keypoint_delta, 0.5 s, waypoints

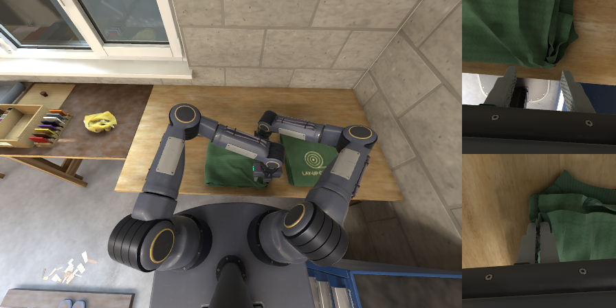R 158 774 492, 1 99 13, -3 13 -99, 3. L 145 725 272, -1 100 0, 100 1 -3, 55. Base. Head -2 61. Camera 1577, 0 88 48, 100 0 0

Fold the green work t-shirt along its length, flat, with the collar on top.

R500510471500492530499499522 L500499500500501500500501500 B500500500 E500500
